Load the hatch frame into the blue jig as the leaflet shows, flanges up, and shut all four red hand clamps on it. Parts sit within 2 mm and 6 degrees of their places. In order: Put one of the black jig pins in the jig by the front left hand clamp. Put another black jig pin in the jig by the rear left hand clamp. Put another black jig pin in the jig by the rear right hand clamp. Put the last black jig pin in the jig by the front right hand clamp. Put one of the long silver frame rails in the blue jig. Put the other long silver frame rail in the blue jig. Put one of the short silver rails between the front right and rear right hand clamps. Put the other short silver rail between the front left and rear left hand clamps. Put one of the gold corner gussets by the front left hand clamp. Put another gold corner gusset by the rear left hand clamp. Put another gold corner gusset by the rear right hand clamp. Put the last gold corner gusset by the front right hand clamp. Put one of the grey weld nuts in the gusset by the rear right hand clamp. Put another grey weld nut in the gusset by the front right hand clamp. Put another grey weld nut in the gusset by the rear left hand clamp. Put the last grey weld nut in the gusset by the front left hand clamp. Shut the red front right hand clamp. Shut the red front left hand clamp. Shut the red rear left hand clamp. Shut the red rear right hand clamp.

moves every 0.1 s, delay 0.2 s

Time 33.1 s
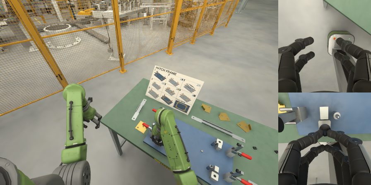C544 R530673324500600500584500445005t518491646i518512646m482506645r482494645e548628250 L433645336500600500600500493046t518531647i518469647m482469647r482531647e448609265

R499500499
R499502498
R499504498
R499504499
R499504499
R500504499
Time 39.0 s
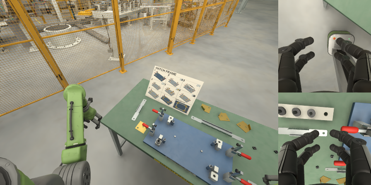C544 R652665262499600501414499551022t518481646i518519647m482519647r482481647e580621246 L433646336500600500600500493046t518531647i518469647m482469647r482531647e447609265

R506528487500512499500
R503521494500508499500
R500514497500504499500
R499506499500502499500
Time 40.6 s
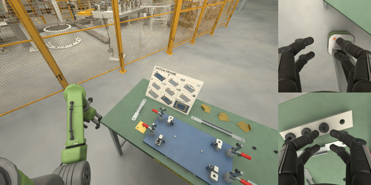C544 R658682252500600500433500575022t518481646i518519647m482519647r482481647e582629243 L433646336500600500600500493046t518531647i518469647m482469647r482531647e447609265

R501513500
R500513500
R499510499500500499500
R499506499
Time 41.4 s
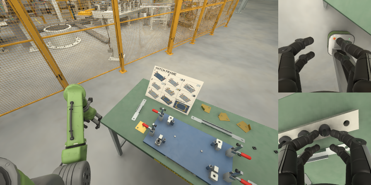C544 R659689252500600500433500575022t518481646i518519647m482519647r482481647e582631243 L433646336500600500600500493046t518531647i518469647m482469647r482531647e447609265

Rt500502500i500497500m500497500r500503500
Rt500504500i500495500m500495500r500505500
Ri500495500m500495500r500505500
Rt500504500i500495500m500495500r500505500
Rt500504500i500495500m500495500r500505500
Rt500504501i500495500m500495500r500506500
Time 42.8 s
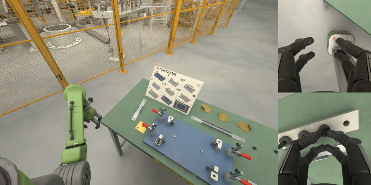C544 R659689252500600500433500575006t518490647i518511647m482506646r482494646e582631243 L433646336500600500600500493046t518531647i518469647m482469647r482531647e447609265

R499484500
R499477504
R496474511
R492469523500499501500
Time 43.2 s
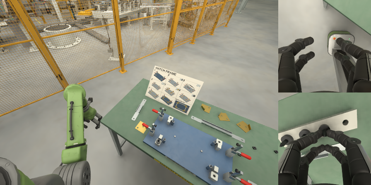C544 R659686252501600500434500575005t518490647i518510647m482506646r482495646e582630243 L433646336500600500600500493046t518531647i518469647m482469647r482531647e447609265

R487465534500498501500
R480466544500498500500
R472471549500497500500
R466477551500497501500
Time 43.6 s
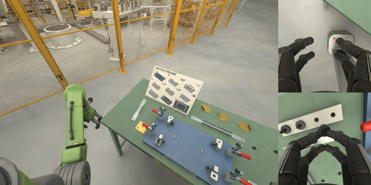C544 R657675259500600500433500574005t518490647i518510647m482506646r482495646e582627246 L433646336500600500600500493046t518531647i518469647m482469647r482531647e447609265

R463483551500497501500
R461490550500497501500e484494511
R459494550500497501500
R458497550501497501500
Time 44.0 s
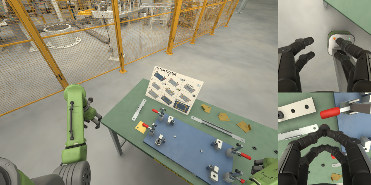C544 R644664281501600500430501571005t518490647i518510647m482506646r482495646e576624251 L433646336500600500600500493046t518531647i518469647m482469647r482531647e447609265

R458500550501496501500
R459500550501496501500
R459500551501496501500
R461499551501496501500
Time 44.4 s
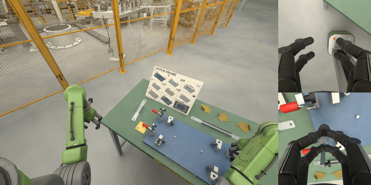C544 R628664302501600499427501568005t518490647i518510647m482506646r482495646e570625255 L433647336500600500600500493046t518531647i518469647m482469647r482531647e448610265

R461499552500496501500
R461498552500497500500
R461499552501497500500
R460499551501497501500
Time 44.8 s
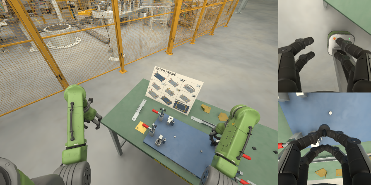C544 R612664323500600499423501564005t518490647i518510647m482506646r482495646e569625264 L433647336500600500600500493046t518531647i518469647m482469647r482531647e448610265

R458499549501496501500
R457500548501496500500
R456501548502497500500
R456503547502497500500
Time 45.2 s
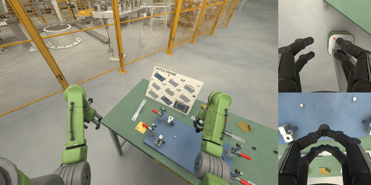C544 R595664344500600499420501560005t518490647i518510647m482506646r482495646e566624277 L433647336500600500600500493046t518531647i518469647m482469647r482531647e448610264

R457505545
R460508540501498500500
R465511535501498501500
R473515526
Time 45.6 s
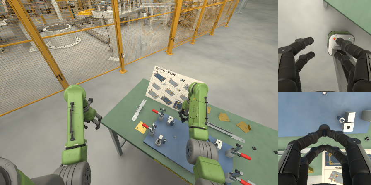C544 R580665361501600499418501557005t518490647i518510647m482506646r482495646e562621290 L433647335500600500600500493046t518531647i518469647m482469647r482531647e448610264

R481516518
R489515509502499500500
R496512504
hold
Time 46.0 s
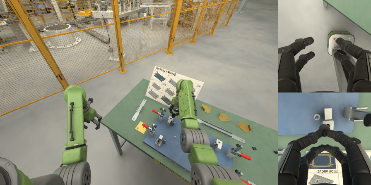C544 R566671375500600499417501556005t518490647i518510647m482506646r482495646e558618299 L433647335500600500600500493046t518531647i518469647m482469647r482531647e448610264

hold
hold
hold
hold
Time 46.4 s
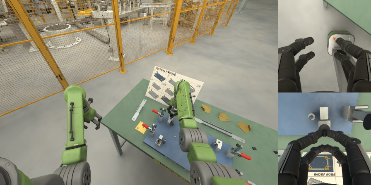C544 R565675376500600500416500555005t518490647i518510647m482506646r482495646e557618300 L433647335500600500600500493046t518531647i518469647m482469647r482531647e448610264

hold
R501499498
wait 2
R500499499
hold
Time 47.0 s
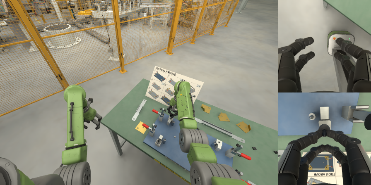C544 R565675376500600500416500555005t518490647i518510647m482506646r482495646e557618299 L433647335500600500600500493046t518531647i518469647m482469647r482531647e448610264

hold
R500501500
R500503501
R500504500
R500504499
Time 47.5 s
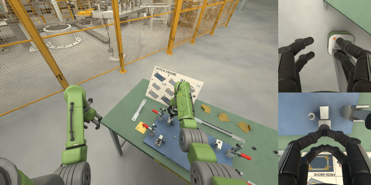C544 R565675377500600500416500555005t518490647i518510647m482506646r482495646e557618300 L433647335500600500600500493046t518531647i518469647m482469647r482531647e448610264

R500504499
R500504499
R499504498
R500505498
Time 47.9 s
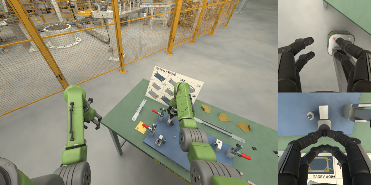C544 R565678377500600500416500555005t518490647i518510647m482506646r482495646e557618300 L433647335500600500600500493046t518531647i518469647m482469647r482531647e448610264

R500505499
R500505499
R500505499
R500505498
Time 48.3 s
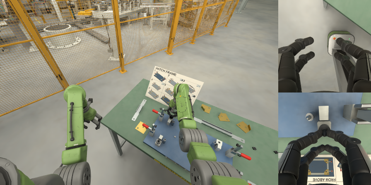C544 R565680377500600500416500555005t518490647i518510647m482506646r482495646e557619300 L433647335500600500600500493046t518531647i518469647m482469647r482531647e448610264

R500504498
R501503498
R501501499
R500500499
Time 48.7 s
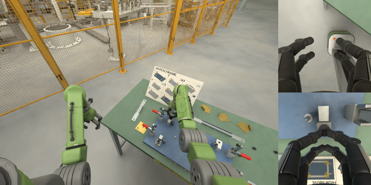C544 R565682377500600500416500555005t518490647i518510647m482506646r482495646e557619300 L433647335500600500600500493046t518531647i518469647m482469647r482531647e448610264

hold
hold
Rt500508497i500487495m500491496r500509496
R500501499t500503499i500496499m500497499r500503499
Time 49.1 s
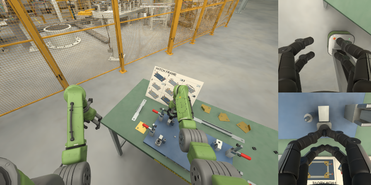C544 R565683377500600500416500555005t518490647i518510647m482506646r482495646e557619300 L433647335500600500600500493046t518531647i518469647m482469647r482531647e448610264

Rt500499500i500501500m500501500r500499500
Rt500499500i500501500m500501500r500499500
Rt500498500i500502500m500502500r500498500
Rt500498500i500502500m500502500r500498500
Rt500495500i500506500m500507500r500493500
R500498498t500494499i500509499m500510500r500490500
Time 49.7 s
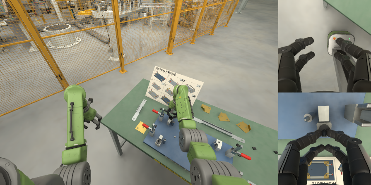C544 R565683377500600500416500555009t519487647i518512647m482508646r482493646e557619300 L433647335500600500600500493046t518531647i518469647m482469647r482531647e448610264

R500491498i500510499
R502483498i500505500r500494501
R509475492i500500501
R517470484
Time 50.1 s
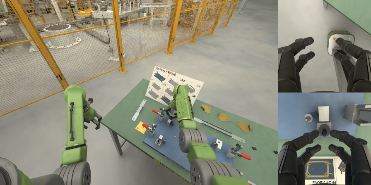C544 R565681377500600500416500555024t519481646i518521646m482517646r482483646e557619299 L433647335500600500600500493046t518531647i518469647m482469647r482531647e448610264

R527471470i500498500
R536474459
R540483450
R541490448
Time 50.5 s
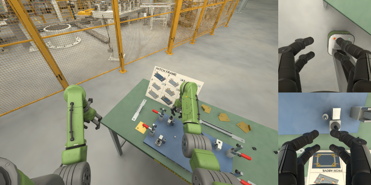C544 R573670369500600501416500555023t519481646i518520647m482518646r482481647e560621294 L433647335500600500600500493046t518531647i518469647m482469647r482531647e448610264

R540497446
R540501446
R539503445498501500500
R539504445498502500500
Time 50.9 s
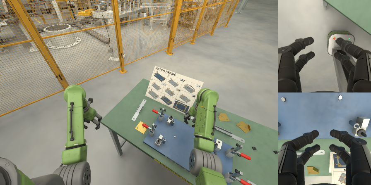C544 R589666348500600502416499555023t519481646i518519647m482518646r482481647e564626280 L433646336500600500600500493046t518531647i518469647m482469647r482531647e447610264

R540503445499503500500
R541501445499504499500
R542499446499504499500
R542498447499504500500
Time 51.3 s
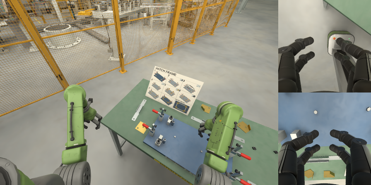C544 R606667326500600501418499557023t519481646i518519647m482518646r482481647e566629265 L433647336500600500600500493046t518531647i518469647m482469647r482531647e448610264

R542499447499504500500
R542500446499505500500
R542501446499505499500
R541502446498505499500
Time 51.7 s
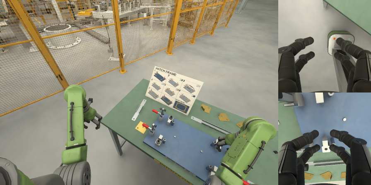C544 R623667305500600501422499562023t519481646i518519647m482518646r482481647e568629256 L433647336500600500600500493046t518531647i518469647m482469647r482531647e448610265

R541502446499505499500
R542503446499505499500
R541505446499505500500
R541507446499504500500
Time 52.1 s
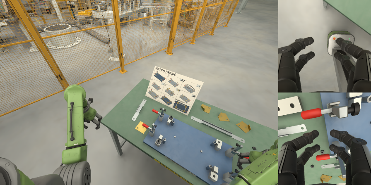C544 R637667287500600501426499567023t519481646i518519647m482518646r482481647e573628251 L433647336500600500600500493046t518531647i518469647m482469647r482531647e448610265

R540509446499504499500
R539512447499504499500
R535514452499503499500
R530516458500503499500
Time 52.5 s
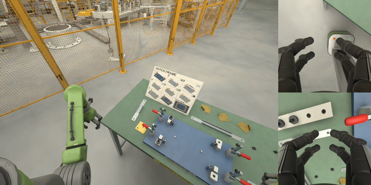C544 R654670265499600501430499571023t519481646i518519647m482518646r482481647e582627247 L433647336500600500600500493046t518531647i518469647m482469647r482531647e447610265

R523518467
R517518476
R509516486499501498500
R504512493
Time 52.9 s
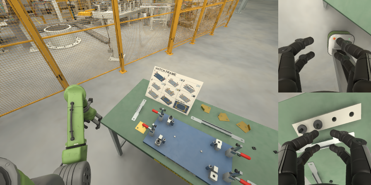C544 R666677249499600501433499574023t519481646i518519647m482518646r482481647e591627242 L432646336500600500600500493046t518531647i518469647m482469647r482531647e447610265

R500507497
hold
hold
hold
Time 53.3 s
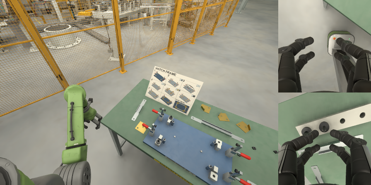C544 R669683245500600500433500575023t519481646i518519647m482518646r482481647e593628241 L432647336500600500600500493046t518531647i518469647m482469647r482531647e447610265

hold
hold
R498499499
hold
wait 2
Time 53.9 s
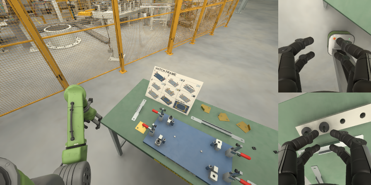C544 R669683245500600500433500575023t519481646i518519647m482518646r482481647e592628241 L432646336500600500600500493046t518531647i518469647m482469647r482531647e447610265

R500504499
R500510499
R500513499
R500513499
R500509499500500500500
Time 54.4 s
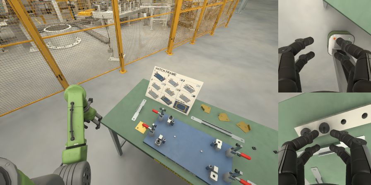C544 R669686245500600500433500575023t519481646i518519647m482518646r482481647e592629241 L433646336500600500600500493046t518531647i518469647m482469647r482531647e447610265

R499506499
R498503499
hold
hold
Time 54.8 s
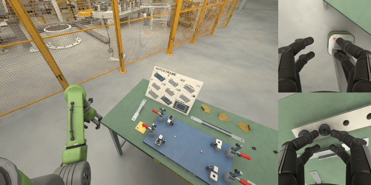C544 R670689245500600500433500575023t519481646i518519647m482518646r482481647e593630241 L432646336500600500600500493046t518531647i518469647m482469647r482531647e447610265

hold
Rt500504501i500495500m500496501r500506500
hold
Rt500505500i500495500m500496500r500506499
Rt500506500i500495500m500494500r500506500
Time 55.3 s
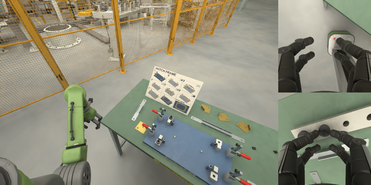C544 R669690245500600500433500575019t519483647i518517647m482517647r482484647e592630241 L433646336500600500600500493046t518531647i518469647m482469647r482531647e447610265

Rt500506500i500495500m500494500r500505500
Rt500505500i500495500m500495500r500505500
Rt500500499i500499500m500494500r500506500
Rt500500499i500500499m500494499
